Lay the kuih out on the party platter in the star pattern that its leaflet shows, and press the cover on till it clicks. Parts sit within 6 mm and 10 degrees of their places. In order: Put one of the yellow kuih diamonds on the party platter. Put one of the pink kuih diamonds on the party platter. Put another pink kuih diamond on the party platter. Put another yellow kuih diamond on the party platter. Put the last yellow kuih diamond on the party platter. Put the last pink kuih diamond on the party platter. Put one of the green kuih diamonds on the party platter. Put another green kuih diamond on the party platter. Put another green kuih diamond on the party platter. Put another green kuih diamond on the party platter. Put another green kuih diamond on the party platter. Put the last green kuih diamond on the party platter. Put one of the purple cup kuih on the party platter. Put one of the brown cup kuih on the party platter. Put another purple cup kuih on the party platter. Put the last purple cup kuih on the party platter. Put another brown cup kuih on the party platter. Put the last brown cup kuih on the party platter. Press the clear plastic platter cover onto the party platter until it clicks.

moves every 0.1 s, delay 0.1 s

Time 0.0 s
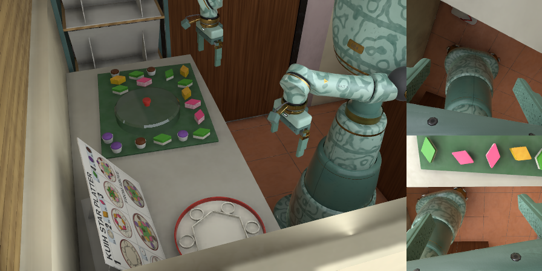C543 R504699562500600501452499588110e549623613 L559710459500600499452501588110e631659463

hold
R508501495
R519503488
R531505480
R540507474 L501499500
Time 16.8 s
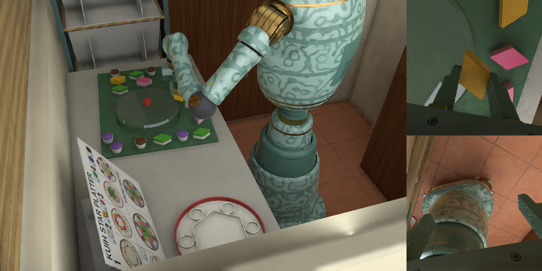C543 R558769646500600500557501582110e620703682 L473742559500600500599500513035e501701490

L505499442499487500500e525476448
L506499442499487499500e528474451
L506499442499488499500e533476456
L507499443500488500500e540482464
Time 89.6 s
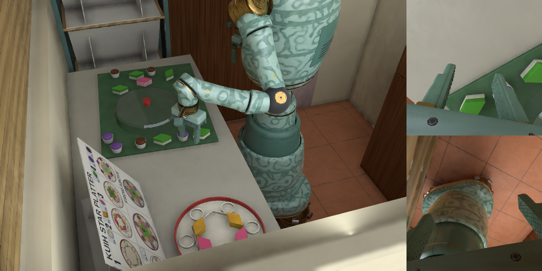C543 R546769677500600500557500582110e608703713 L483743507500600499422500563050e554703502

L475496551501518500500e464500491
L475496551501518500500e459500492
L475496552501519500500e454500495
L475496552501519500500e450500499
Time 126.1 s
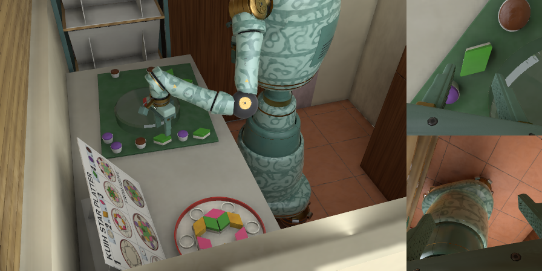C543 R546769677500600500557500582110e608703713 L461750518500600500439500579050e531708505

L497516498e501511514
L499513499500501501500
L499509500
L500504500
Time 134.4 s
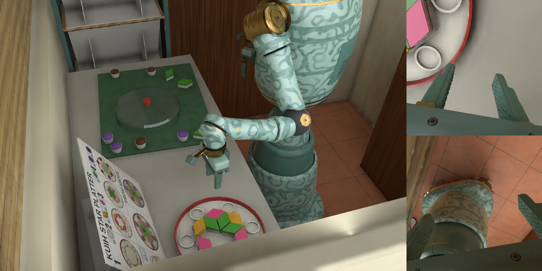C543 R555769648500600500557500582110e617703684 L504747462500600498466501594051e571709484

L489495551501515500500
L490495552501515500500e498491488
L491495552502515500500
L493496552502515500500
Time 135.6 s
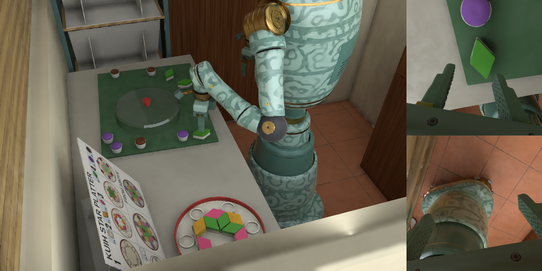C543 R555769648500600500557500582110e617703684 L497748526499600499523501597051e550709478

L500510506501501500500
L500505502
hold
hold
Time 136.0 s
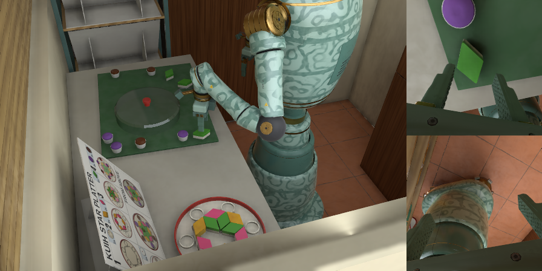C543 R555769648500600500557500582110e617703684 L497750527499600500524501597051e551711480

hold
L498504497500501500500
L497509496
L497511496500501500500
L498511497e510506509
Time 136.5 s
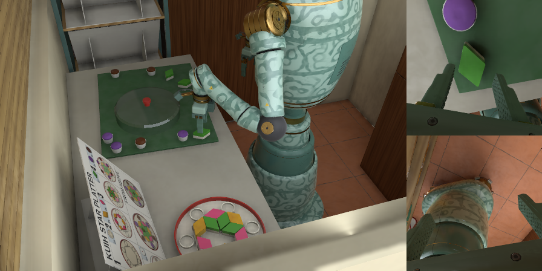C543 R555769648500600500557500582110e617703684 L496753526500600500525500597051e552712482

L499509499500501501500
L500507500
L501504500
hold
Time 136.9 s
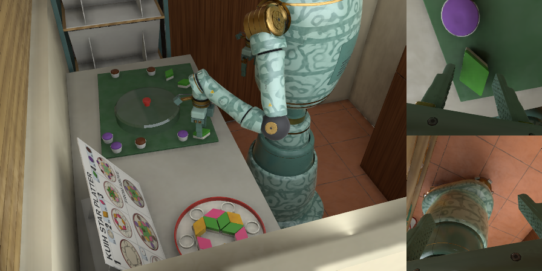C543 R555769648500600500557500582110e617703684 L496756525499600500526501597051e555714484

hold
hold
L500500500500500500481
hold
hold
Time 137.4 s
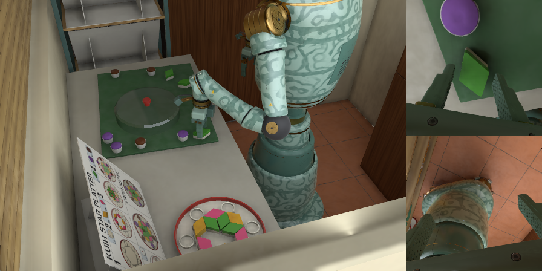C543 R555769648500600500557500582110e617703684 L496756525499600500526501597034e555714484

L500499500
L500497498
L500492494
L501489483
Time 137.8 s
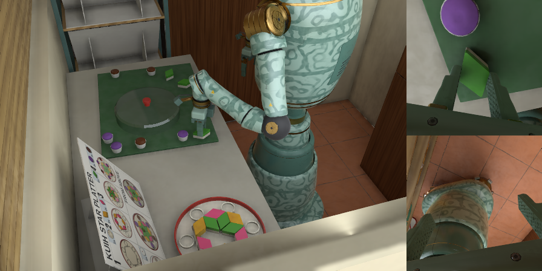C543 R555769648500600500557500582110e617703684 L496755525499600500526501597035e555713483

L502490468e512486485
L502491457e519484486
L502491451e522484488
L503492449e521484490
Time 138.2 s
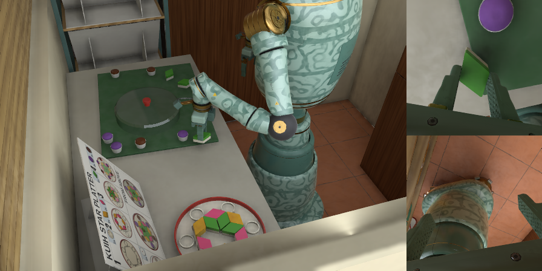C543 R555769648500600500557500582110e617703684 L496751510499600500526500597035e562706477

L503493448499501500500e519486492
L502493448e515487494
L503493448e512489495
L503493448e509491495
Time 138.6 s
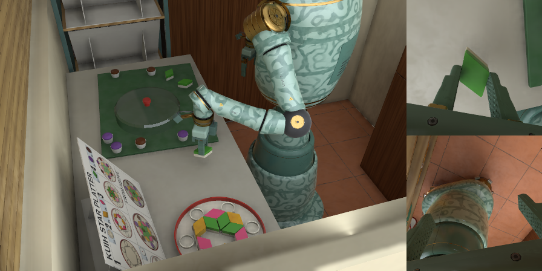C543 R555769648500600500557500582110e617703684 L497747485499600500527500596035e569701474

L503494448499501500500e505492495
L502494448e502493495
L502495448e498495495
L503496448e495496494
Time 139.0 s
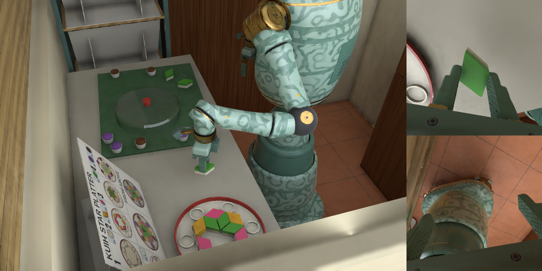C543 R555769648500600500557500582110e617703684 L498745465499600500528500596035e570698471

L503496449499501500500e492496493
L502497448e489497493
L502499448e485498493
L502501448e482498492
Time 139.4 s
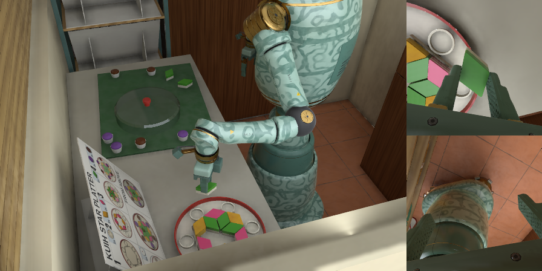C543 R555769648500600500557500582110e617703684 L499744442499600501529500596035e566696468

L502502448499501500500e479497491
L502504452e478497492
L502506458
L502509469
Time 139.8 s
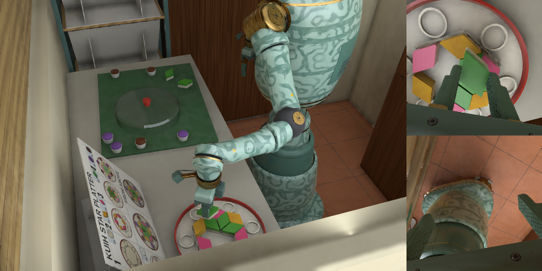C543 R555769648500600500557500582110e617703684 L500745421499600501530499595035e557694464

L501512483
L500510494
L499505499
hold
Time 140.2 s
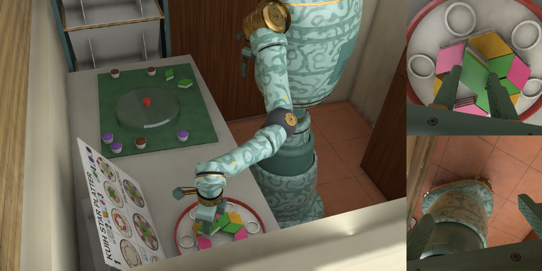C543 R555769648500600500557500582110e617703684 L500749414499600500530500595035e553694464

hold
hold
L501501500
L501502500
L501503500
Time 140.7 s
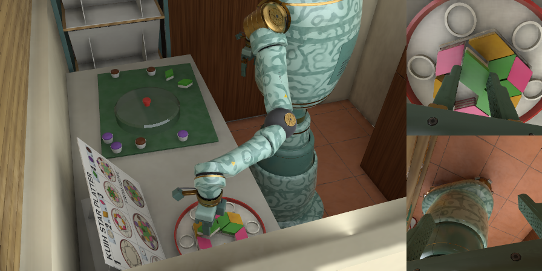C543 R555769648500600500557500582110e617703684 L500750414499600500530500595035e553695464

L501504500
L500507500
L499509500
L498509500
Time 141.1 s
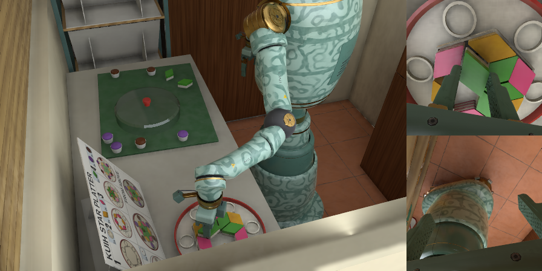C543 R555769648500600500557500582110e617703684 L500753414499600500530500595035e553696465

L498509500
L498507500
L499505499
hold
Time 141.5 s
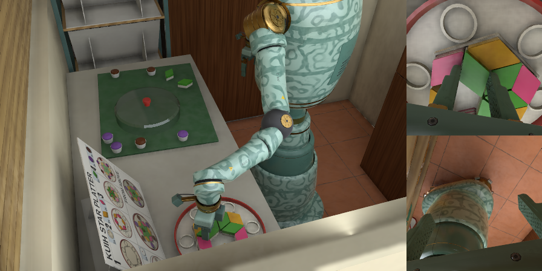C543 R555769648500600500557500582110e617703684 L499756414499600500530500595035e551696465

hold
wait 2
L501500500500500500514
L501500500500500500503
L500499501
